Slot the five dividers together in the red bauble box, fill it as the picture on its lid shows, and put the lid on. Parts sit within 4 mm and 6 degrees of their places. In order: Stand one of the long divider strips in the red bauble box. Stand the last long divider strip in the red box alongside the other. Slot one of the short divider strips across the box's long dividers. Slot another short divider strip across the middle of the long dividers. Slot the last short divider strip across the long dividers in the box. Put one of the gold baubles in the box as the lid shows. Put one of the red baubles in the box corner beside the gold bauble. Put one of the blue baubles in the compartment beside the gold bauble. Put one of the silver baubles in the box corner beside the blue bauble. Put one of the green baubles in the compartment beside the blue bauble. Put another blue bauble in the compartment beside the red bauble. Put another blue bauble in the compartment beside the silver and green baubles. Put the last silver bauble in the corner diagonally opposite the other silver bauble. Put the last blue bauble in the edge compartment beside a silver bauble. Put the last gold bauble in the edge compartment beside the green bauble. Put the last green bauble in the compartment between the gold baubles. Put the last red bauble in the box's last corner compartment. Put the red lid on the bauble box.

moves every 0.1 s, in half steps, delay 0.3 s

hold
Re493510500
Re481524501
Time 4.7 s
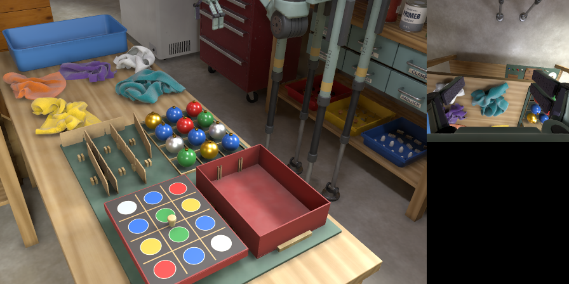C535 R496630629500600500560500420120e535593707

Re478526501
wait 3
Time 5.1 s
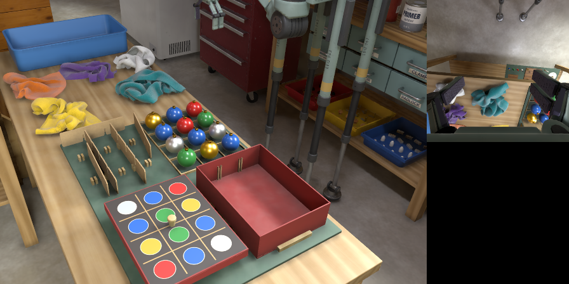C535 R496630629500600500560500420120e533595707

hold
B502503500
B504507499
B507512498
B509516497
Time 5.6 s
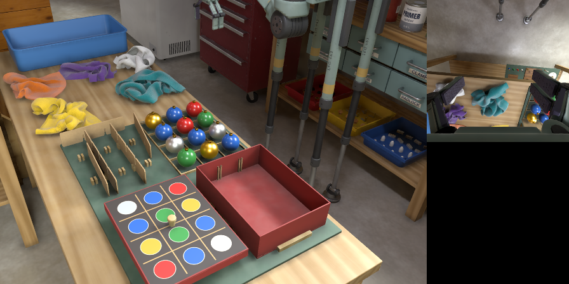C535 R496630629500600500560500420120e532597707

B511520497
B513524497
B516528496
B518532496
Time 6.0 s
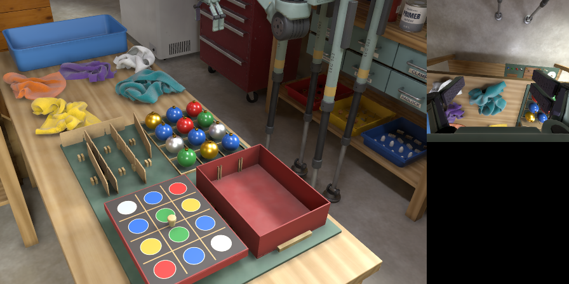C535 R497630624500600500560500420120e533597703

B520536495
B521538495
B523540494
B524542494
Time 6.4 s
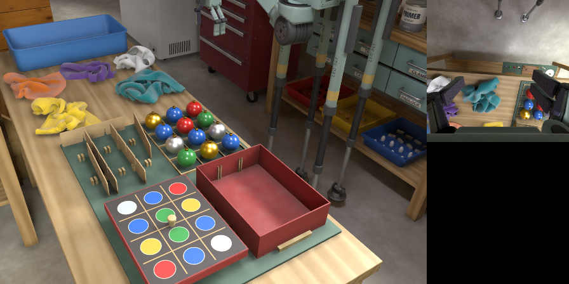C535 R498630612500600500559500419120e535597692

B525544494
B526545494
B526545493
B527547493
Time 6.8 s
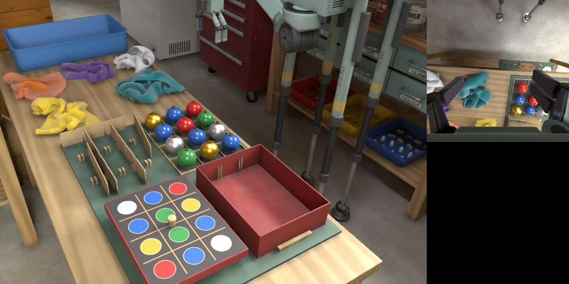C535 R500630595500600500557500418120e538597674

B527548493
B526547494
B526546494
B525544494
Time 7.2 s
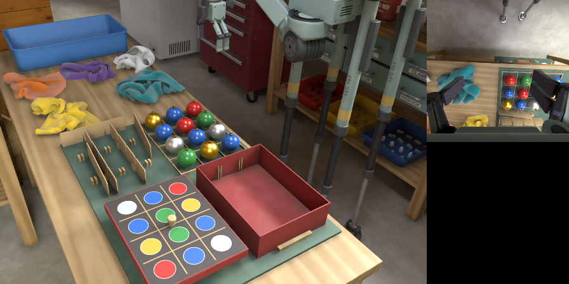C535 R501630576500600500556500417120e540597655

B525543493
B523540494
B522538495
B520537495
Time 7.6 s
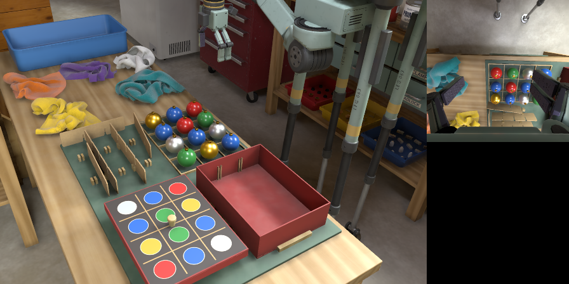C535 R502630556500600500554500416120e543597634

B518534495
B516529496
B514525497
B513522497
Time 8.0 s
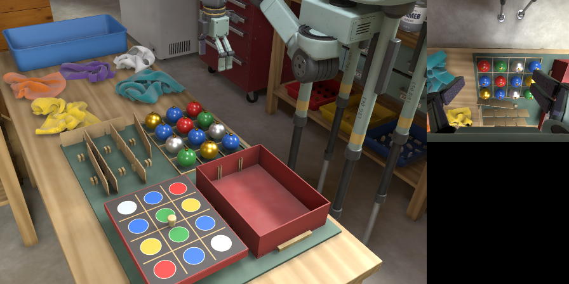C535 R503630540500600500553500415120e545597617

B511518497
B508514498
B505509499
B502505499
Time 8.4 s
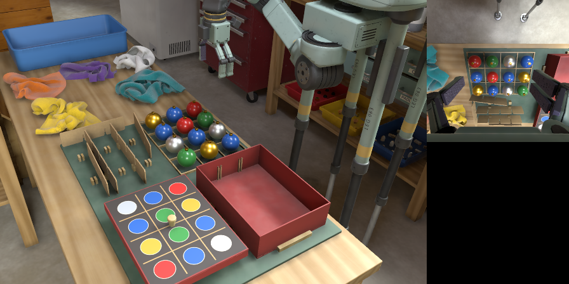C535 R503630530500600500552500415120e546597606

hold
hold
hold
hold
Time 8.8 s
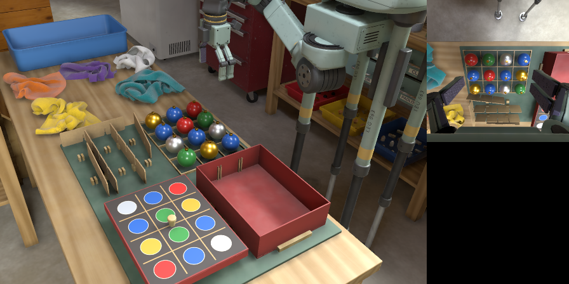C535 R503630527500600500552500415120e546597601

R485508486500512500460
R470514473500524500460
R458520462500534500460
R454522461500536500460e456488469
R453522459500538500460e445504469
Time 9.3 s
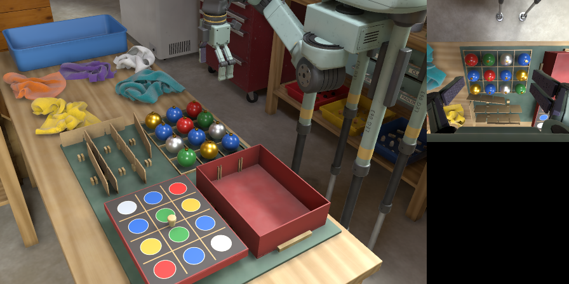C535 R502631526500600500550500413120e546596601

R451522458500538500460e447502467
R453522459500538503460e458492465
R453522459500540503460e455502465
R454524458499538501460e448520466
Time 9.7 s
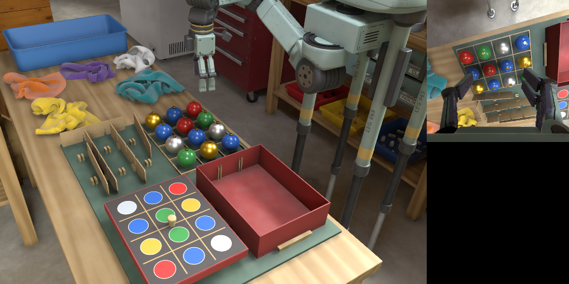C535 R493635518501600500527500404090e537594595

R453524456499538501462e450516465
R451524458500538500500e458498459
R451522458501540501500e464490457
R453522459500538503500e467492457
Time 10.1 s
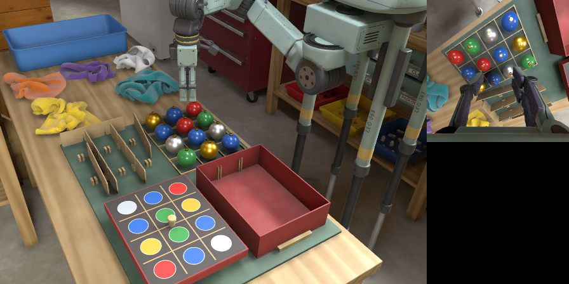C535 R484640510500600500499500400053e527595587

R453522456500538503500e466500458
R454522458499538501500e458520459
R453522459499538501500e456530459
R453524459499538501500
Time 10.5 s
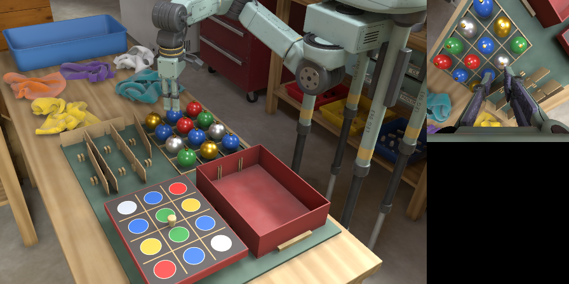C535 R474645501500600501472501404024e518594578

R453522459499538501500
R454522458500538500500
R451522458501538501500
R451522458500538503500
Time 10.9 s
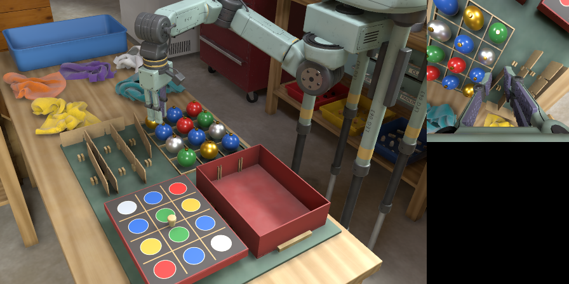C535 R464649492500600500447500415024e510598570

R456522459500538503500
R461520465499534501500
R466516468499526501500
R480508483499516501500
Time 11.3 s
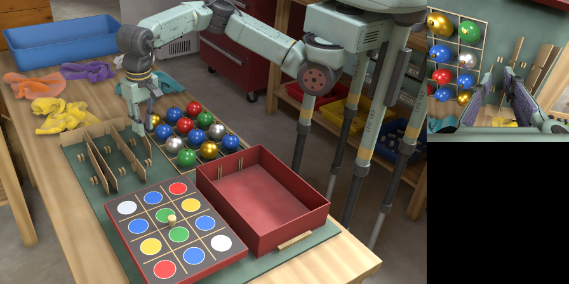C535 R454654484500600501426501432024e504599559

R492504494
R499500501
hold
hold
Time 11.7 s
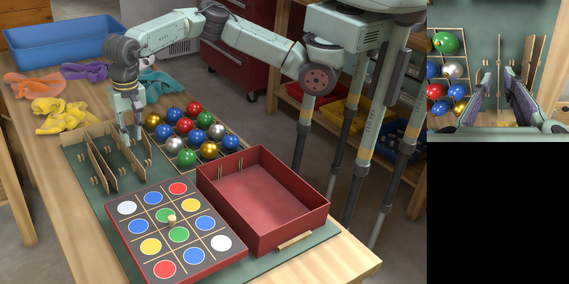C535 R448657478500600500415500448024e500601551

hold
R492518515
R483538529
R478554536
R481554527
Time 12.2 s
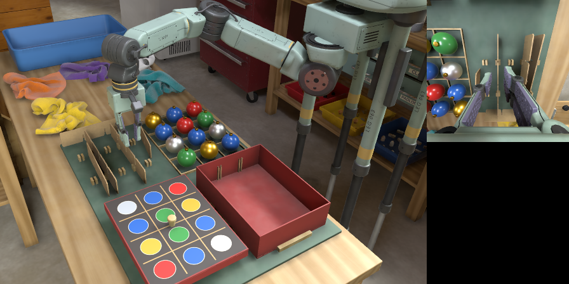C535 R447657478500600500415500448024e500601551

R489552518
R497544505501498501476
R500526500
R501512499500500500500
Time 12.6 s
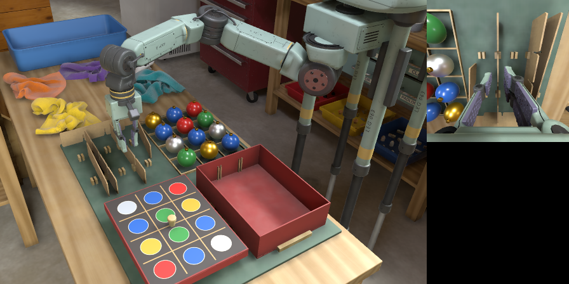C535 R443668484500600500415500448024e500606555

R500502500
hold
hold
R500470500
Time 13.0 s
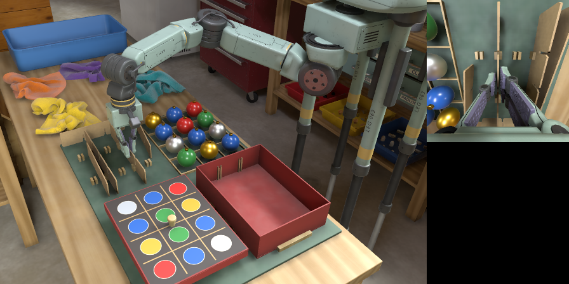C535 R443673484500600500415500448005e499609555

R500436500
R500404500
R503394497
R518394487
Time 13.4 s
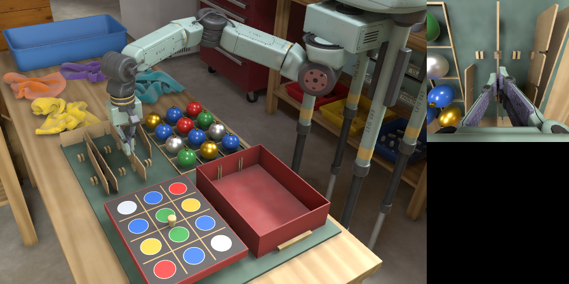C535 R443669484500600500415500448002e500608555

R538406471
R565438453
R584470441
R593492436e496502490
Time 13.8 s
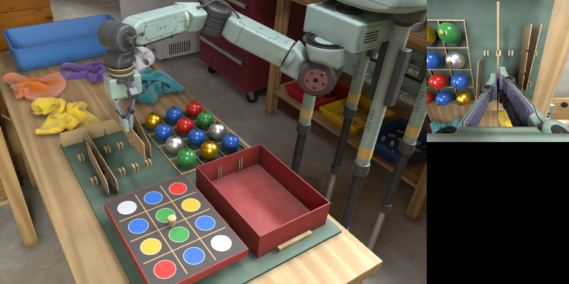C535 R446648483500600500415500448002e502599553

R592498434e491510484
R595502432
R595502432
R597500432e489502464
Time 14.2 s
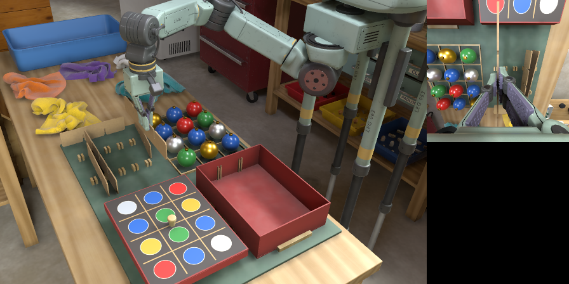C535 R462642471499600500415499448002e503593551

R594502435e483516459
R596502433e484510450
R593500433
R596500433
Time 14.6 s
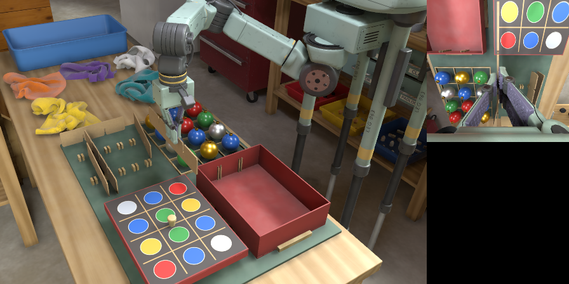C535 R482642457499600500415500448002e502593546

R593500433e492502434
R596502433e489516424
R593502433e495510422
R593504433500498500500
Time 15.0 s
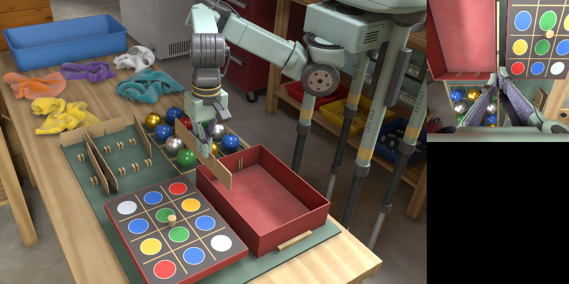C535 R501642444499600500415500448002e500593535

R592508434
R590520436
R584534441e503530417
R569538452e500542428
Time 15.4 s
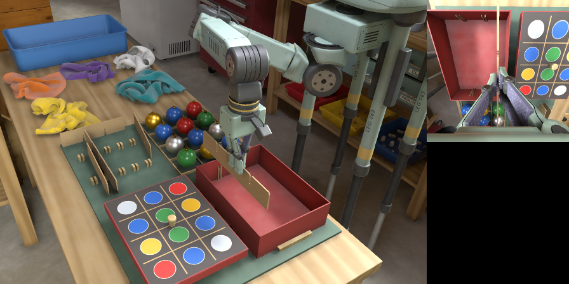C535 R521643430499600501415500447002e499594519

R552538465
R528522480
hold
hold
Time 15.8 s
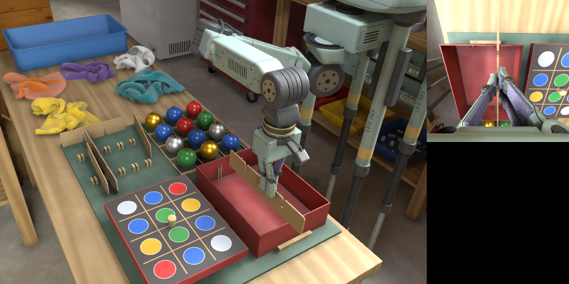C535 R536649418499600501415500447002e501598502

hold
hold
hold
R500502500
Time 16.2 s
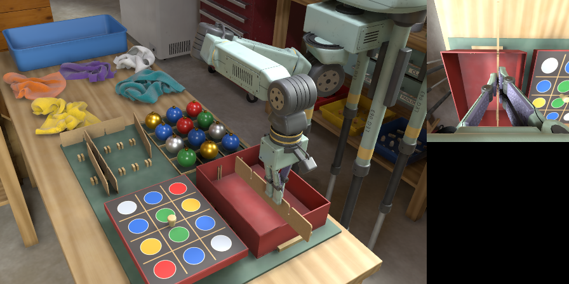C535 R539651417500600500415500447002e501599498

R500506497500502500500
R500516497
R499524499
R500530500
R500532500
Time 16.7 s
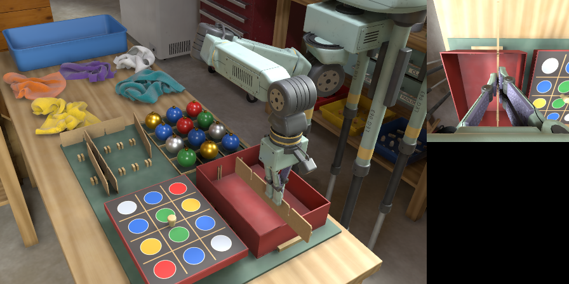C535 R539652417500600500415500448002e501599498

R500544500
R500556500
R500566500
R504572496
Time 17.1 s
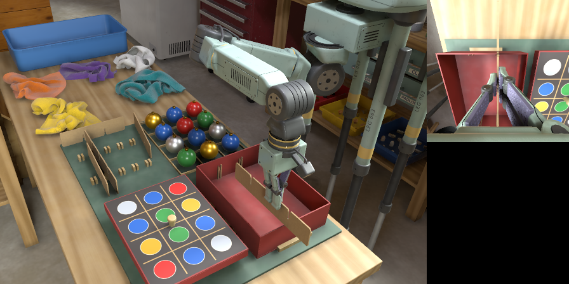C535 R539655416500600498415499448002e500601499

R506584492
R497508494501500499500 B500500500
B500500500
R497502494500500500500
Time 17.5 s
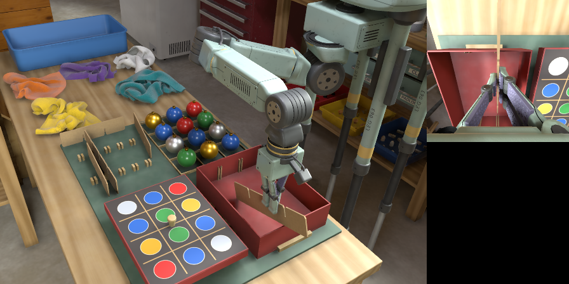C535 R538660418498600499414498448003e500603499

hold
hold
R503496500
R504488499504498502500
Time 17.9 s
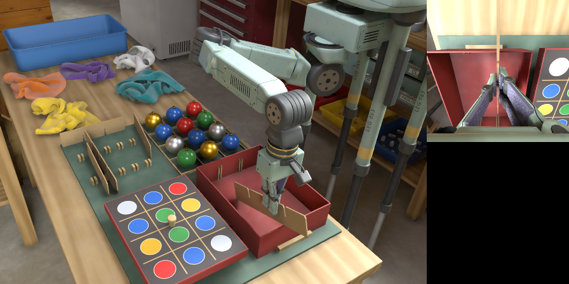C535 R538660417498600500414498448002e500602499

R501478499511498506500
R499474501516500509500
R497476505522500513500
R491478514526500514500
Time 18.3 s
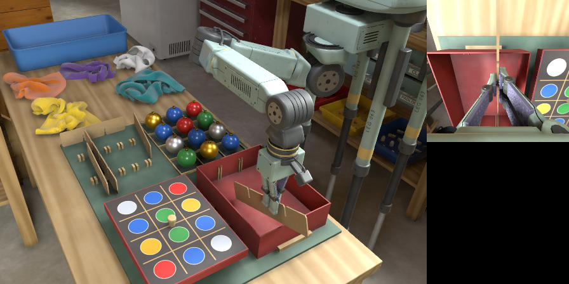C535 R538658417498600502415499448002e501602498

R486482526527500516500
R478488536526500514500
R476496543522500513500
R473502545516500509500
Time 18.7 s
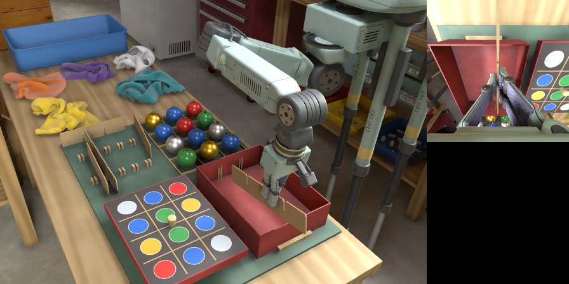C535 R536654419489598517415500448002e505596491

R477508540510500505500
R483510529
R489508518
R495506510
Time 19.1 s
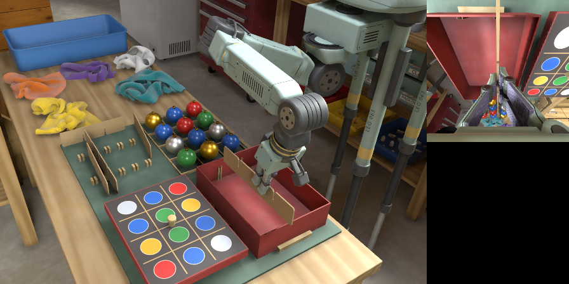C535 R532653428481593530415500448002e507593491

R497504505
hold
R500500500
hold
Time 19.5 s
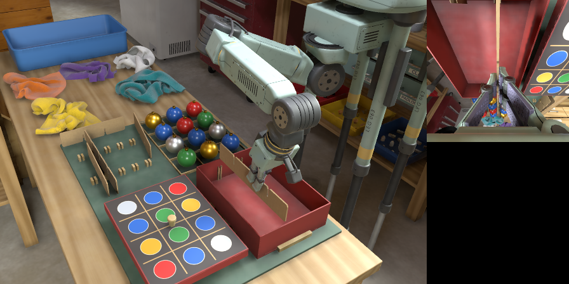C535 R530654431481593531415500448002e505593495

hold
R501502501
R501506501
R501516501
R501524501
R501530499
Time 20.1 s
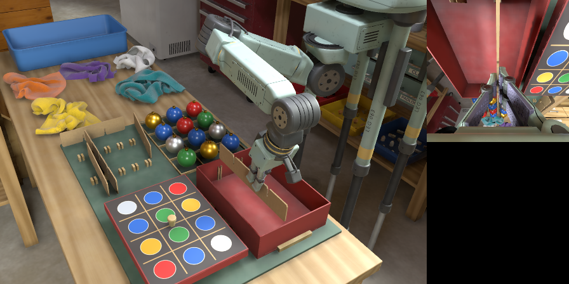C535 R530655431481593531415500448002e505593495

R501530499
R500530500
R500532500
R500538500
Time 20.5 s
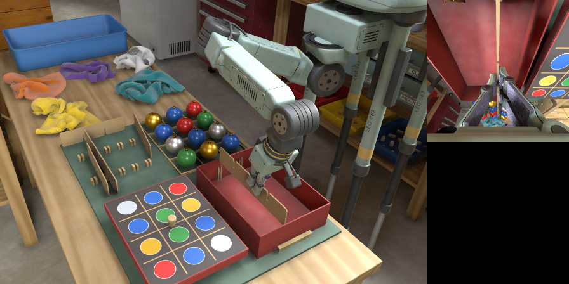C535 R530659431481593531415500448002e504595495

R500544500
R500546500
R500544500
R500528500
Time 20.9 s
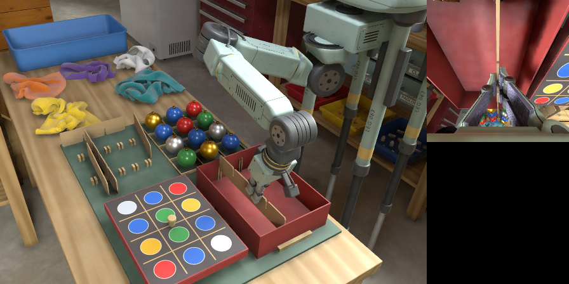C535 R530666431481593531415500448002e503598494

hold
hold
R500502500499500501510
hold
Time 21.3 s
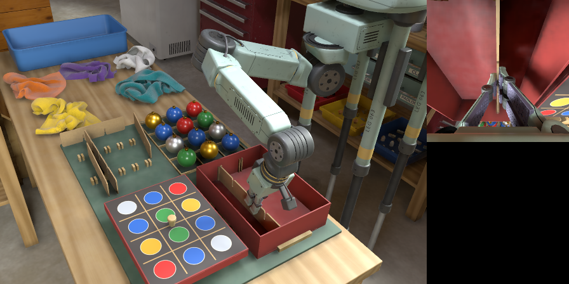C535 R530674431481593531415500448002e502602492

hold
hold
R500494500
R500466500497500497500
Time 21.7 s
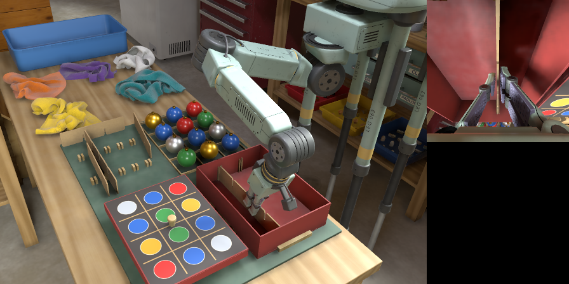C535 R530674431481593531415500448013e502602493

R497434500493500495500
R481418509488500492500
R462426521482500489508
R433454536480500486500
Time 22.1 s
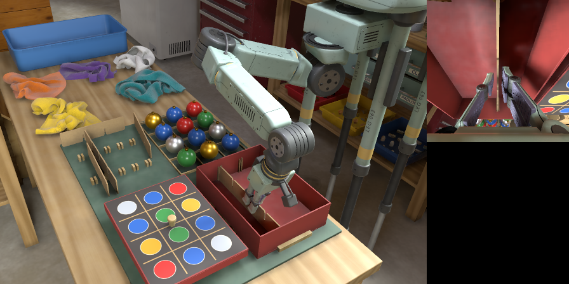C535 R530670431482594530415500448016e502601493

R411482547478500485500
R399500552480500486500
R395502554478500487500
R398502554481500488500
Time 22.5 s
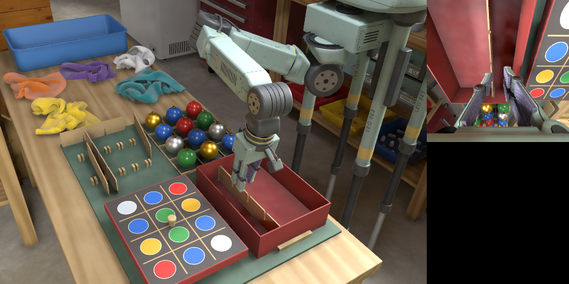C535 R520657436489598517415500447024e500596509

R398502554484500491500
R395502554490500495500
R398500554
R398500554
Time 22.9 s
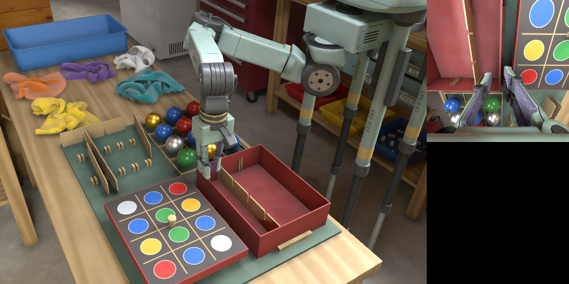C535 R499657447499600503415500447024e496604533

R399500552
R396500555
R399500555
R399500555
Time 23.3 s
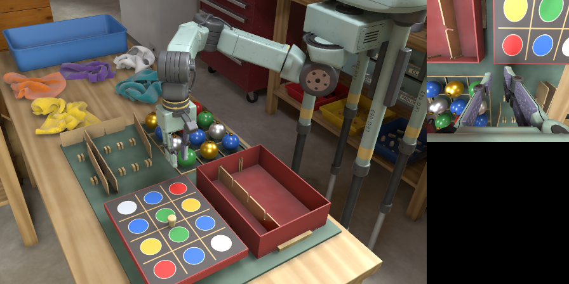C535 R478657458500600500415500447024e496608545

R399500552
R398500554
R395500554
R398500554
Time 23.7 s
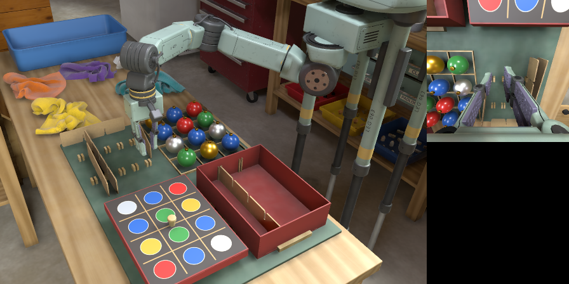C535 R457657469500600500415500447024e497610549

R396500552
R399500552
R401500551
R415500543
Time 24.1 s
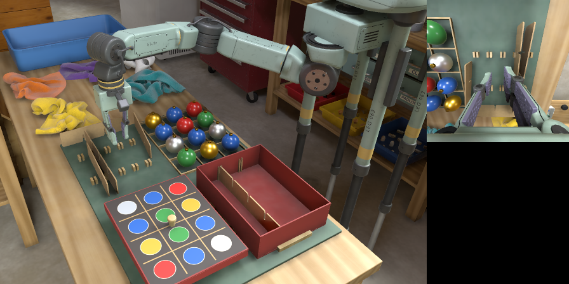C535 R436657481501600500415501447024e496611547

R434500532
R464500516
R487500504
hold
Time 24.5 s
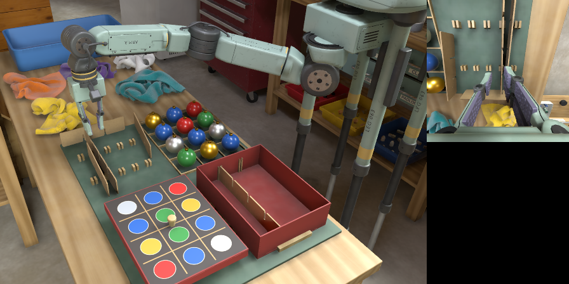C535 R418657491501600500415501447024e494612538

hold
hold
hold
R489518515
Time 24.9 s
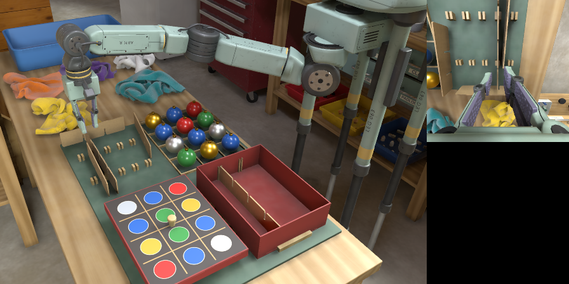C535 R415657492500600500415500447024e494612533

R480536531
R478552536
R483554529
R489552518500500500500
